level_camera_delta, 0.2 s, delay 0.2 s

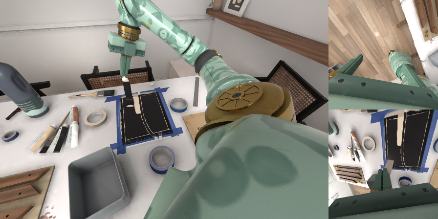R -147 251 439, -29 95 -13, 86 32 39, 1. L -446 179 -332, 0 100 0, 47 0 88, 110. Base. Head -62 45. Camera 1268, 0 71 70, 100 0 0

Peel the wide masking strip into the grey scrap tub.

R483468407483496501499 L500500500 B500500500 E500500
